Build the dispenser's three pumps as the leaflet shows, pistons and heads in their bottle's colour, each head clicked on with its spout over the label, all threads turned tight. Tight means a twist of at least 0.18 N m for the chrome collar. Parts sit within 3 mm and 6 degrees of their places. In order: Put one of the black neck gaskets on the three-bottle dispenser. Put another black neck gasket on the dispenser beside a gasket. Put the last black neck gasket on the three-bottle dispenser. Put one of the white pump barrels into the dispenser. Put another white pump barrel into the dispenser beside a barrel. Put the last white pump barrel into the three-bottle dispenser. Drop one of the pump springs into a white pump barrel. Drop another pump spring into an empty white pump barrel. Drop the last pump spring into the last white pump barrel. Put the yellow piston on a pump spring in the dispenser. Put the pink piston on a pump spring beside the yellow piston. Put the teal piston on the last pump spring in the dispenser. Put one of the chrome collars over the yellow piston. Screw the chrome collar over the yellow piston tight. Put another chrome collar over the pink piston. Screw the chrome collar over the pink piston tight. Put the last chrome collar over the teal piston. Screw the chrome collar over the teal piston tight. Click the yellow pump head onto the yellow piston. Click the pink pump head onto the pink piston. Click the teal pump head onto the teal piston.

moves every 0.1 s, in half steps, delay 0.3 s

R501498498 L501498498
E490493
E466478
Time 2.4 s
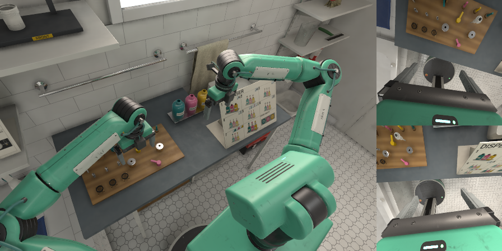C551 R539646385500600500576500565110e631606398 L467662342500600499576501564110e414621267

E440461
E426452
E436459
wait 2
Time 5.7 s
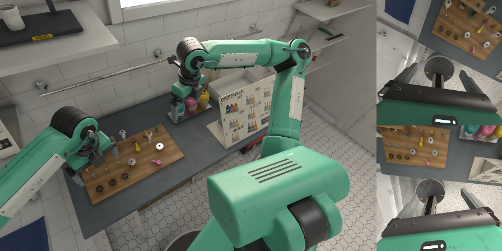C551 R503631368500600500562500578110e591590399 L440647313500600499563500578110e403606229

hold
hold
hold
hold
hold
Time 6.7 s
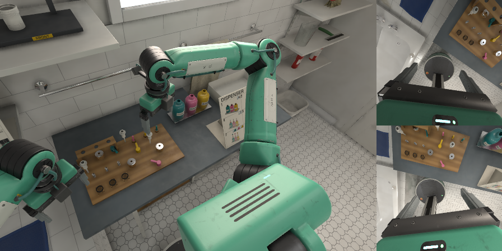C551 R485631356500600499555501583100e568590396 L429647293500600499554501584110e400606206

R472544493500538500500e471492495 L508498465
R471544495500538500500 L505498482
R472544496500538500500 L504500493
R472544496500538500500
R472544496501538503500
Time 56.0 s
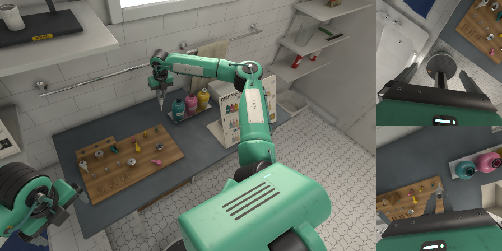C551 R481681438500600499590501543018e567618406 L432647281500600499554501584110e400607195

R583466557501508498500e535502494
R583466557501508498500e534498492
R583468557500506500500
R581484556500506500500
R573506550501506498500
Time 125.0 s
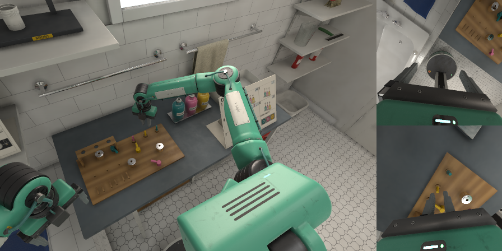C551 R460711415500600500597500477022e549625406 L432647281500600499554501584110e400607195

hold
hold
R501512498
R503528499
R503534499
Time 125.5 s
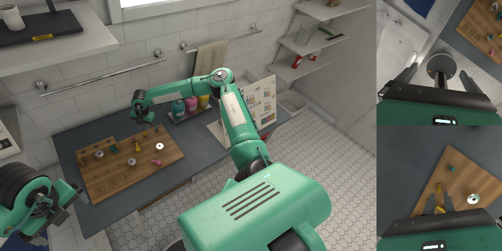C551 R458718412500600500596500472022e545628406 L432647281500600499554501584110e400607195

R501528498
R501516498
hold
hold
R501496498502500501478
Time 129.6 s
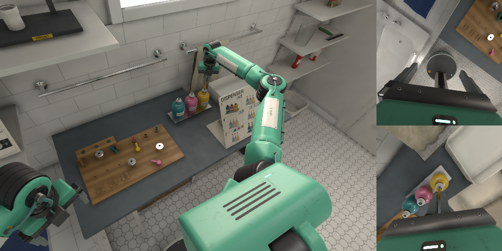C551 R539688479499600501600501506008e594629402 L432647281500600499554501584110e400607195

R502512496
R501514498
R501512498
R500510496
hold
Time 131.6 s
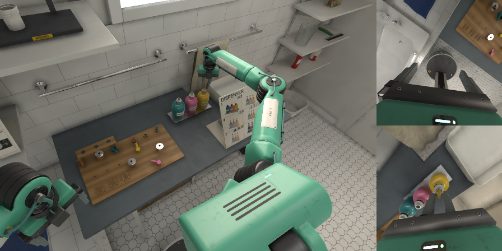C551 R539692479499600501600501506023e594631402 L432647281500600499554501584110e400607195

R423496437500488500500
R419512432500486500500
R419520432500486500500e473488508
R419518432500486500500e465486510
R419516432500488500500
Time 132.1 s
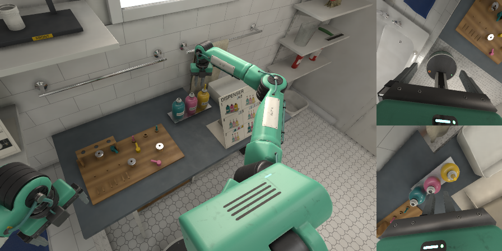C551 R526686468499600501599501513023e594628402 L432647281500600499554501584110e400607195

R417518431500488500500
R419520432499486502500
R419518432499486502500
R419518432500488500500
R419518432500486500500e433488509
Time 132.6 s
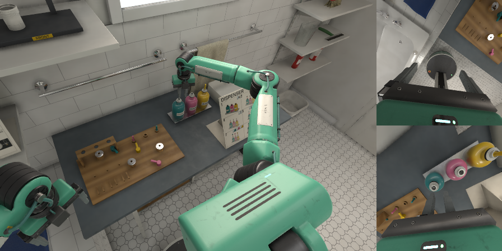C551 R503692451500600501597500525023e586626404 L432647281500600499554501584110e400607195

R419518432499486502500e433486506
R418518434499488502500
R419518432500488500500
R418518434500486500500
R419518432500486500500
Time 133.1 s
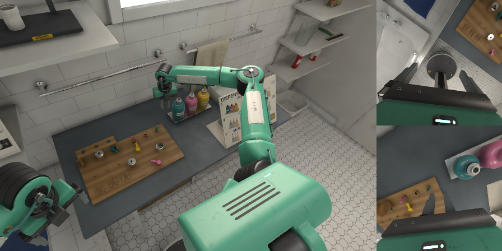C551 R481697433499600500593501537023e572623406 L432647281500600499554501584110e400607195

R419518432499488502500e417498493
R419518432499486502500e415500489
R419520435500486500500e412506486
R426536439500488500500e417516484
R437552449501490503500e425522483
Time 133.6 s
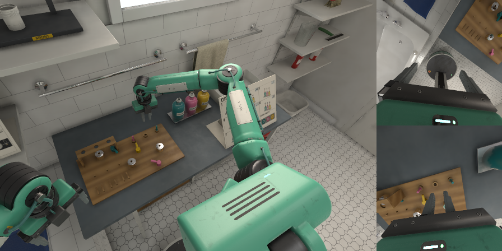C551 R459703415499600500588501548023e551623406 L432647281500600499554501584110e400607195

R463558468e447532489
R487552486500498500500e467532493
R500530496e486518497
R501510498
hold
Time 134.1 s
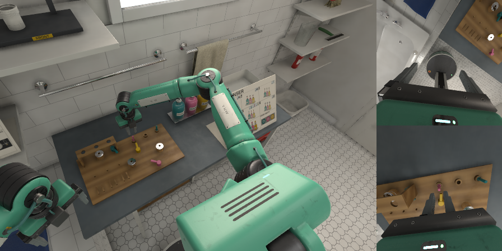C551 R443714403500600500583500555023e532627403 L432647281500600499554501584110e400607195

hold
R501512498
R503528499
R503534499
R501528498
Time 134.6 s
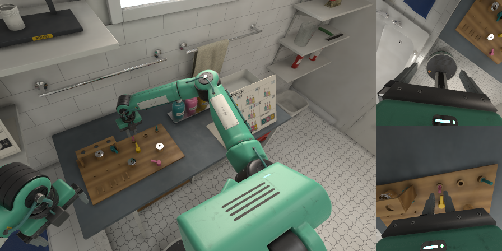C551 R443719403500600500583501556023e531629402 L432647281500600499554501584110e400607195

R502516496
hold
hold
R501496498500500500478
hold
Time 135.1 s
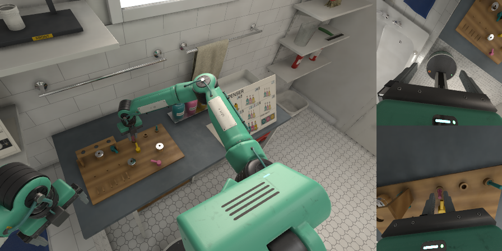C551 R443726403500600500583500556023e529633402 L432647281500600499554501584110e400607195

hold
R501498498
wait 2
R503468499
R507436504
R526416519502502501500
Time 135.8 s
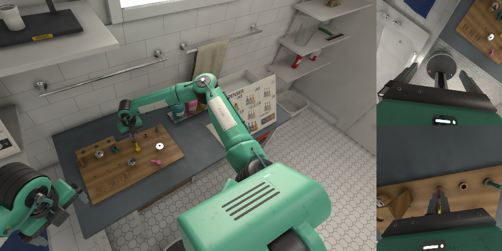C551 R443726403500600500583500556008e529633402 L432647281500600499554501584110e400607195

R547418535500504500500
R568434551500508500500e566470513
R578452561500508500500e573482513
R582460566500508500500e574492511
R582460566500508500500e576494508
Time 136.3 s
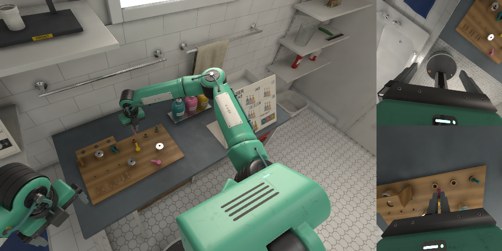C551 R448711407499600500584501554008e538626404 L432647281500600499554501584110e400607195

R582460566500508500500e569492504
R582460566501508498500
R583462564501508498500
R583460564500508500500
R582460566500508500500
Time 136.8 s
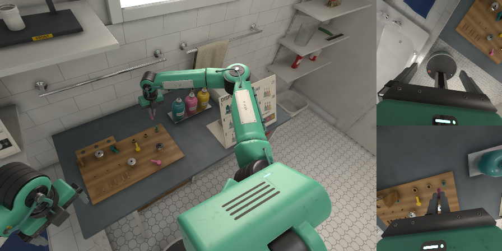C551 R470699425498600500588501548008e560622407 L432647281500600499554501584110e400607195

R581460565501508498500
R581460565501508498500
R582460563501508498500e538500494
R582460563500508500500e533498493
R582462563500508500500e529498493
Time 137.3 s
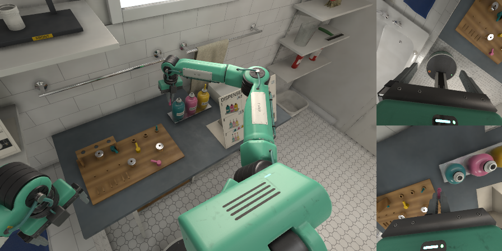C551 R492689443499600500591501541008e578624406 L432647281500600499554501584110e400607195

R580478562501508498500
R574498557501508498500
R549526536
R521544516
R505532503
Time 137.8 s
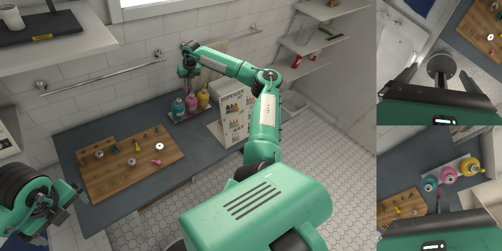C551 R513680461499600500594501534008e588624404 L432647281500600499554501584110e400607195

hold
R500498496
hold
hold
R500500496
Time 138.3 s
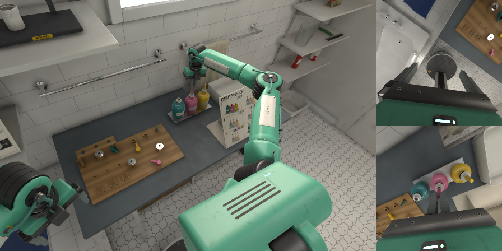C551 R520688467500600500595500533008e590627404 L432647281500600499554501584110e400607195

R501504494
R501504494
R500504496
R499506497
R501510498
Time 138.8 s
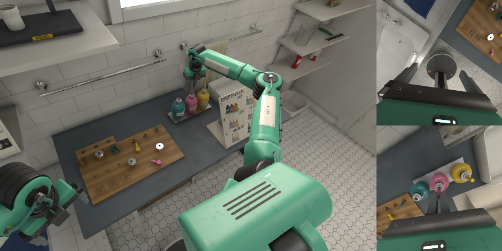C551 R520688466500600500595500532008e590627404 L432647281500600499554501584110e400607195

R501510498
R502510496
hold
R502506496500502500500
hold
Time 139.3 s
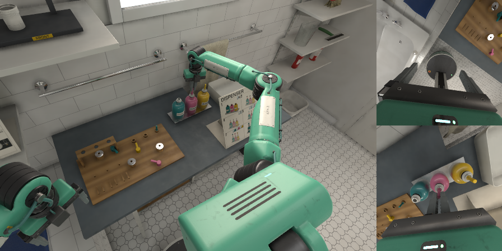C551 R520691466499600500595501532008e590628404 L432647281500600499554501584110e400607195

R501504498500500500500
hold
hold
R501510498
R501518498
R502522496
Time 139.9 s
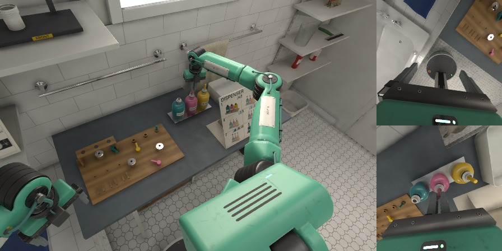C551 R520691466499600500595501532008e590628404 L432647281500600499554501584110e400607195

R502520496
R501508498
R501498498498500499515
R501496498
hold
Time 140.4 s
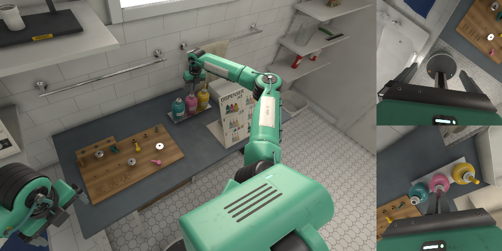C551 R520693466499600501595501532008e590628404 L432647281500600499554501584110e400607195

hold
R501490494
R498466495
R493446492
R467460468502494501500e490484501
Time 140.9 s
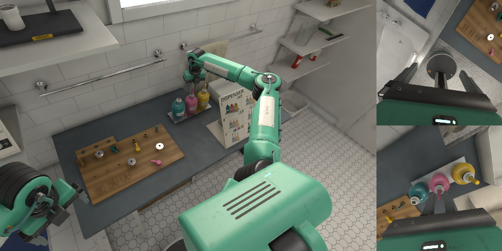C551 R520693466500600500595501532023e589628404 L432647281500600499554501584110e400607195

R442492443500490500500e479488505
R429518431500488500500e471492507
R425532429500488500500e467492507
R423538428500488500500
R424538426500488500500
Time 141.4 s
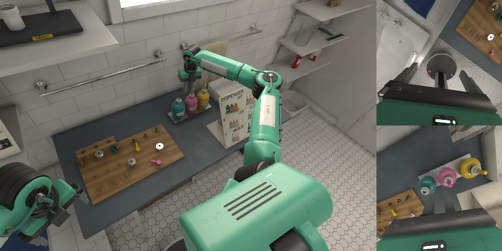C551 R511687458499600500593501536023e589626404 L432647281500600499554501584110e400607195

R424536426500488500500
R423536428499488502500
R425536429499488502500
R427540430500488500500e433500506
R433552435500488500500e429502504
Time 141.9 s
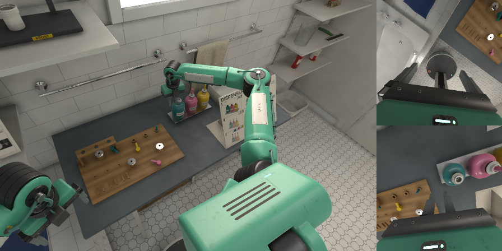C551 R491698439500600500588500547023e578625406 L432647281500600499554501584110e400607195

R443564446499490502500e435512503
R467566465
R486556483502498501500
R498532495
hold
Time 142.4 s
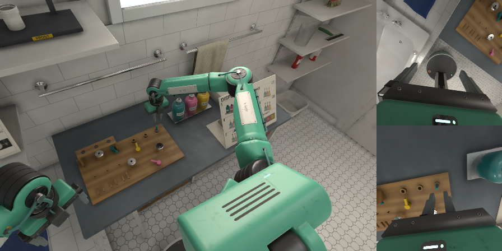C551 R473712423500600500583500555023e562626407 L432647281500600499554501584110e400607195

R501498498
hold
R501500498
R501512498
R503526499
R503530499
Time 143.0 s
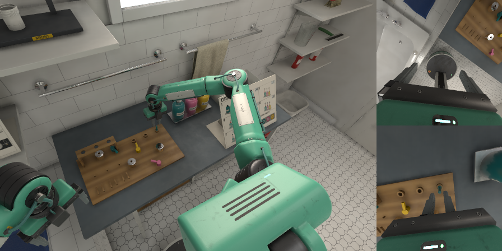C551 R472719422499600500583500556023e559629407 L432647281500600499554501584110e400607195

R501526498
R501514498500500500500
hold
R501498498
R501498498500500500478
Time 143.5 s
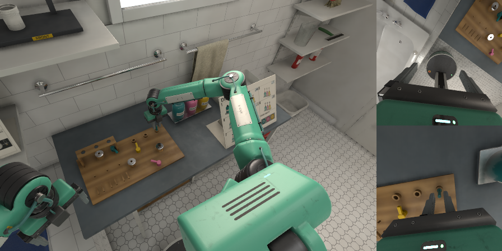C551 R472725423499600500583500556023e557632408 L432647281500600499554501584110e400607195

hold
hold
hold
hold
hold
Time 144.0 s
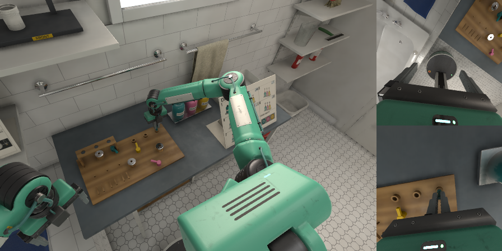C551 R472726423499600500583501556008e557632408 L432647281500600499554501584110e400607195

R501472498
R504446500
R513424509e519472499
R524418522e529468498
R537422536
R548434549
R554442555
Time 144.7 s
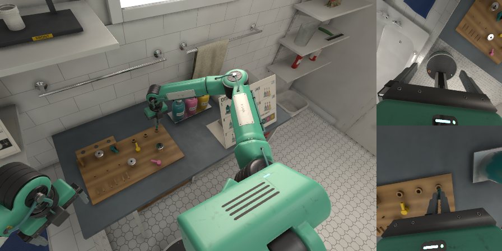C551 R473716424499600500583501556008e560629407 L432647281500600499554501584110e400607195

R558444557
R558444557
R557446559
R555446558
R554450555e518492496
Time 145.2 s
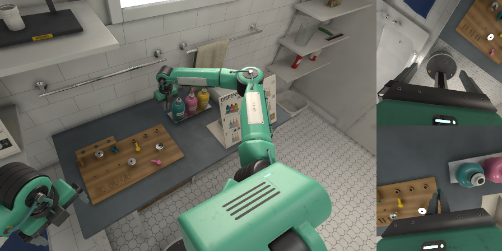C551 R486699437499600500583501556008e573625407 L432647281500600499554501584110e400607195

R541470541e511492497
R528492527
R515502510
hold
R499498497
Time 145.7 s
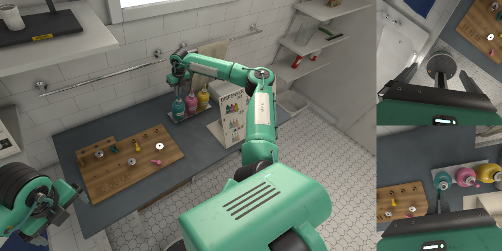C551 R500687452499600500583501556008e581624405 L432647281500600499554501584110e400607195

hold
hold
R502500496
R502506496
R502510496
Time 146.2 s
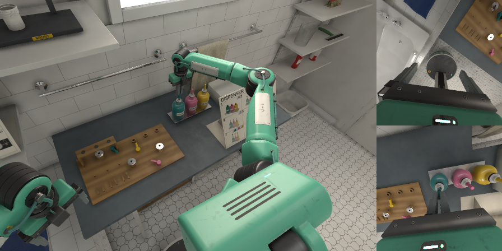C551 R501688454499600500583500556008e581624405 L432647281500600499554501584110e400607195

R499514497
R499514497
R499514497
hold
hold
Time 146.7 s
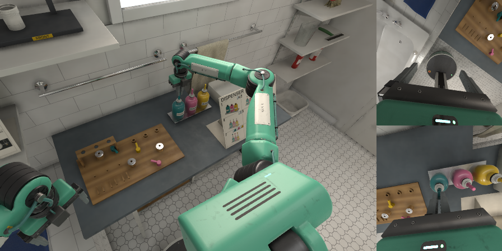C551 R501690454499600500583500556008e581625405 L432647281500600499554501584110e400607195

R502504496
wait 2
R502510496
R502518496
R501522498
R501520498
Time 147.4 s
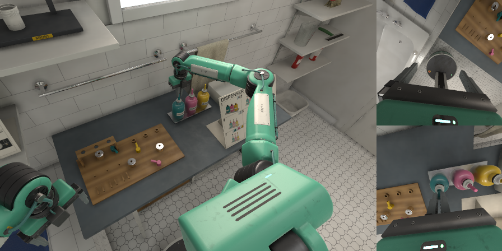C551 R501692454499600501583500556008e581625405 L432647281500600499554501584110e400607195

R502508496
R502500496500500500515
R502498496
hold
hold
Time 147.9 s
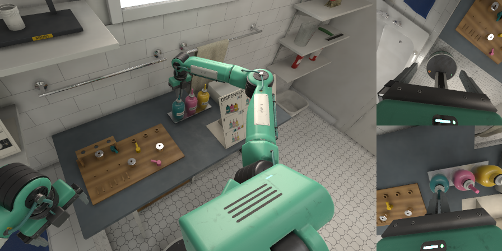C551 R501693454499600501583500556008e581626406 L432647281500600499554501584110e400607195

R500490496
R500466496
R495446488500502500530
R486462456500504500500e501486498
R475496422500506500500e504490497
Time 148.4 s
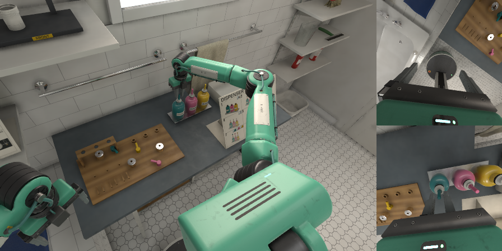C551 R501693454499600500583500556023e581626405 L432647281500600499554501584110e400607195

R468524405500506500500
R466536401500508500500
R467542399500508500500
R465542398499508502500
R465542398497508501500e472498505
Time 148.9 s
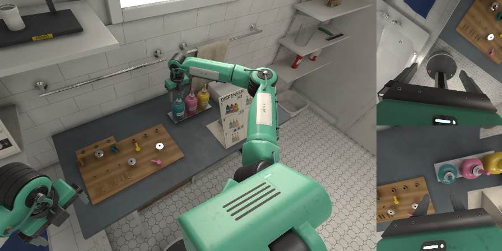C551 R496689440499600501585500552053e583624405 L432647281500600499554501584110e400607195

R467542399498508499500
R467542399500508500500
R466546401499506502500
R469556412499506502500
R475568425500506500500e440508506
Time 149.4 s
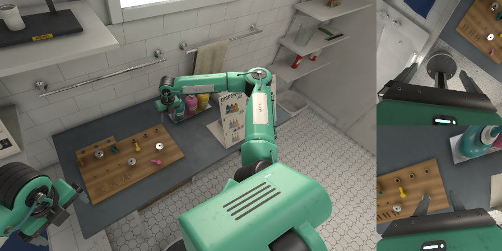C551 R487701414500600500589500546053e578625406 L432647281500600499554501584110e400607195

R486568451e448508503
R494558478e467516502
R499534493
R501510498
hold
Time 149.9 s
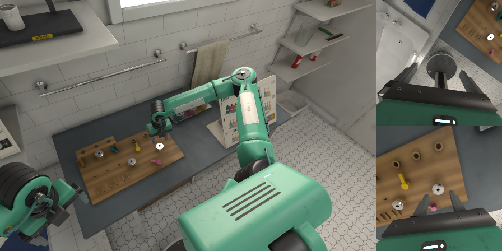C551 R480717393500600500591500541053e565627407 L432647281500600499554501584110e400607195

hold
R501518498
R501538498
R500544500
R500538500
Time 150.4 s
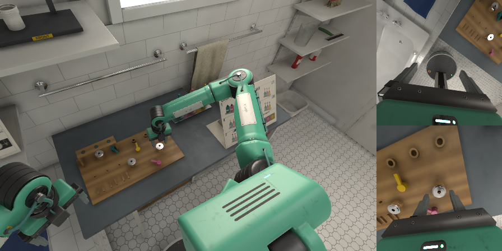C551 R480722392500600500591500541053e564629407 L432647281500600499554501584110e400607195

R499522497
hold
R501496498
R501496498500502500460
R501498498500502500460
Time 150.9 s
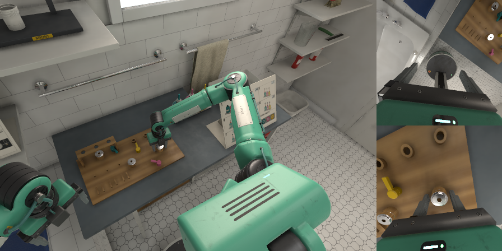C551 R479732392500600500591500541053e561632408 L432647281500600499554501584110e400607195

R501498498500500500460
R501498498500500500490
R501498498500500500490
R501498498500500500490
hold
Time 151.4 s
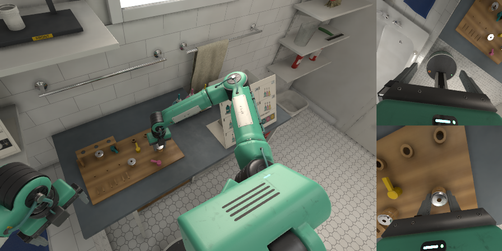C551 R479732392500600500592500540039e561632408 L432647281500600499554501584110e400607195

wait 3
R505466503
R509436512e528474499
R526422532e549474498
R541426554e566484496
R553438573500502500500e573494492
R557450582e569498490
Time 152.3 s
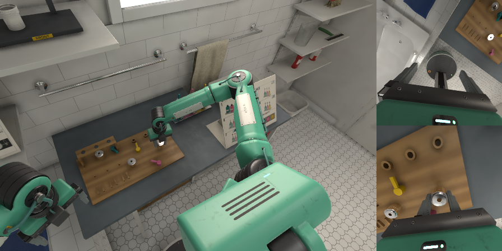C551 R480725394500600499592501540039e564630408 L432647281500600499554501584110e400607195

R561458584e566502488
R560458586e557504488
R561458584501502498500e550508489
R560456586e541502488
R560458586
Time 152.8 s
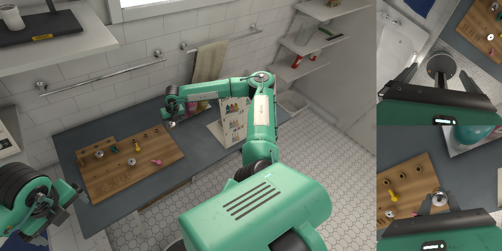C551 R495709416499600499592501540039e584628405 L432647281500600499554501584110e400607195

R560458586500502500500
R561458584
R561458584
R559456583503502499500
R559456583
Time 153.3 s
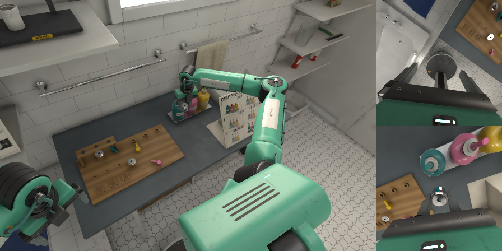C551 R511698439499600499592501538039e596630402 L432647281500600499554501584110e400608195

R559456583e492488502
R561458584e483482506
R561458584503502499500
R556464581
R541492559
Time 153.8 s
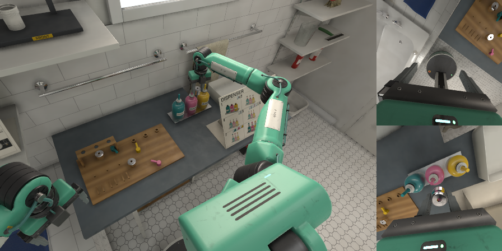C551 R527687463499600500593501537039e599630401 L432647281500600499554501584110e400608195

R525520534
R513522514
hold
hold
hold
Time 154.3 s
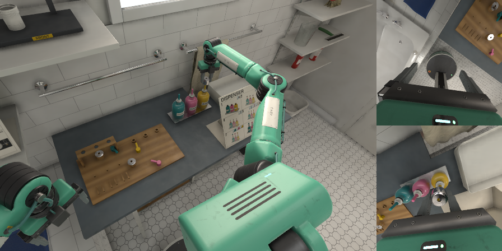C551 R539685479499600500593501536039e594628402 L432647281500600499554501584110e400607195

hold
R500520496
R500542496
R502546496
R501538498499502502500
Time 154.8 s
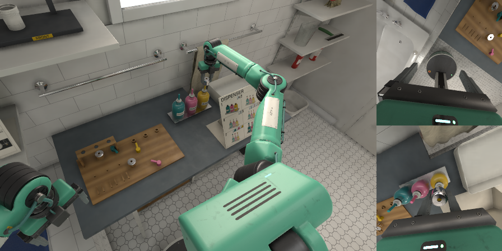C551 R539686479499600501593500537039e594628402 L432647281500600499554501584110e400607195

R501532498500508500500
R499524497500514500500
R500514496500522500500
R502506496500528500500
R501504498500532500500
